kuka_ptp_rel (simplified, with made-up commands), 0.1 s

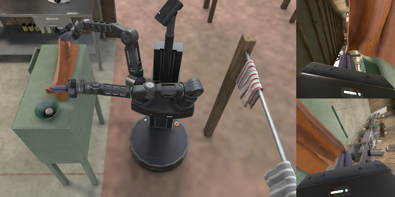R joints 34 -28 -70 90 -1 27 -108, -203 -782 1238, -8 -81 -58, -16 -56 81, 3. L joints -65 100 75 20 1 -10 165, 276 -678 1249, 24 -96 12, 39 -2 -92, 3. Torso joints 589. Camera 1128 2 2424, -59 -6 -81, -13 99 1

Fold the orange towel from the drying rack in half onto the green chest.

R: PTP_REL {A1 -1.31, A2 -0.08, A3 -1.27, A4 0.73, A5 -0.04, A6 -1.30, A7 -0.19}
R: GRIP(0.3)
L: PTP_REL {A1 2.94, A2 -0.10, A3 3.17, A4 5.97, A5 6.02, A6 -3.98, A7 -9.70}
L: GRIP(0.0)
